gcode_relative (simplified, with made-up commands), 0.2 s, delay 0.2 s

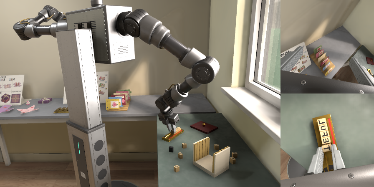R 253 -324 804, 34 -1 -94, -1 -100 0, 20. L 297 534 1374, 74 -29 -60, -24 -96 16, 110. Base. Camera -686 -957 1370, 70 65 -28, 67 -74 -5

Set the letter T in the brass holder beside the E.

T1 G91 G1 X0.5 Y0.8 Z-2.4 A0.0 B0.0 C0.0 S0.0
